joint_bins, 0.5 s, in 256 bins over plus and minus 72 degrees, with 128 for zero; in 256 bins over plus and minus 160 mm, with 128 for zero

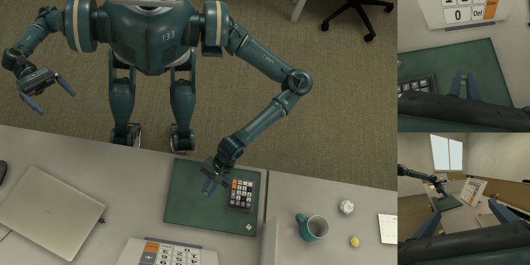R joints -44 27 57 141 -54 60 -72, 284 -285 1016, 68 73 -7, 72 -65 25, 110. L joints 75 59 -91 108 -113 49 20, 513 209 826, 44 -30 -85, -57 -82 -1, 14. Torso joints 335. Base. Camera 889 55 2117, -42 9 -90, 2 100 9

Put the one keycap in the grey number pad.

128 128 128 128 128 128 128 255 127 130 127 136 103 142 178 23 128 128 128 128
